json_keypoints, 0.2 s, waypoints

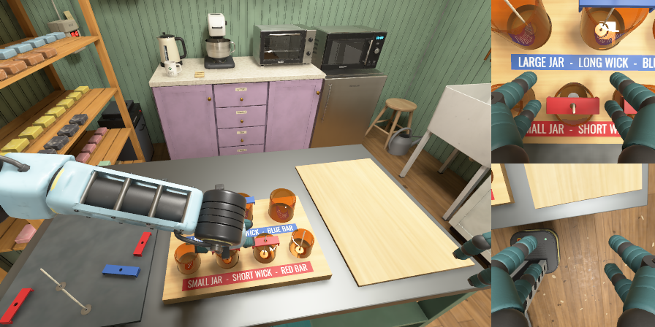R 283 -382 232, 20 -1 -98, -4 -100 0, 76, tips 19 -46 131, 19 46 131, -19 46 131, -19 -47 131. L 440 31 87, 43 4 -90, 10 -99 0, 78, tips 19 47 131, 19 -47 131, -19 -47 131, -19 47 131. Base. Camera 138 -5 548, 78 -3 -62, -4 -100 0
{"right": {"points": [258.8, -380.4, 349.8, 285.3, -333.5, 232.3, 281.4, -429.7, 232.4], "thumb": [18.5, -46.1, 131.4], "index": [18.6, 46.4, 131.3], "middle": [-18.6, 46.0, 131.3], "ring": [-18.6, -46.6, 131.2]}, "left": {"points": [387.9, 25.7, 194.7, 444.9, -17.7, 86.8, 435.2, 79.6, 86.8], "thumb": [18.6, 47.1, 131.0], "index": [18.6, -46.9, 131.2], "middle": [-18.6, -47.0, 131.2], "ring": [-18.6, 46.7, 131.2]}, "base": [0.0, 0.0, 0.000]}

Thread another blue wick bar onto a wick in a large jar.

{"right": {"points": [258.7, -380.4, 349.8, 285.3, -333.4, 232.2, 281.4, -430.0, 232.4], "thumb": [18.3, -46.2, 131.7], "index": [18.6, 47.2, 131.2], "middle": [-18.6, 46.7, 131.2]}, "left": {"points": [389.2, 28.0, 216.2, 446.3, -21.7, 108.2, 436.3, 87.5, 108.3], "thumb": [18.6, 53.1, 131.0], "index": [18.6, -52.9, 131.2], "middle": [-18.6, -52.9, 131.1], "ring": [-18.6, 52.6, 131.2]}, "base": [-0.2, 0.2, 0.000]}
